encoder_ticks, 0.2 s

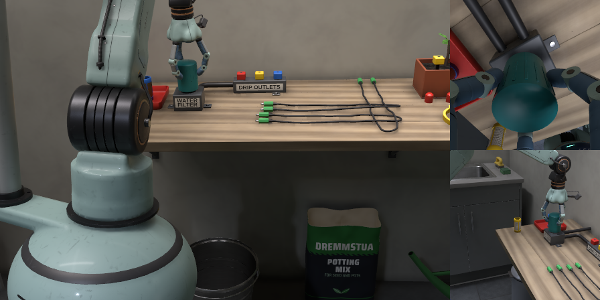R joints -18 28 80 -4 62 147, 522 165 109, 0 0 -100, -62 -78 0, 51, tips 0 -33 146, 28 17 146, -30 17 146. Torso joints 192. Camera -715 -557 582, 80 40 -45, 43 -90 -4
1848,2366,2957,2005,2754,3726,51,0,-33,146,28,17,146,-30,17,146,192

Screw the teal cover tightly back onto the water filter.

1848,2368,2959,2004,2751,3908,36,0,-5,134,-8,-2,125,6,-5,125,192
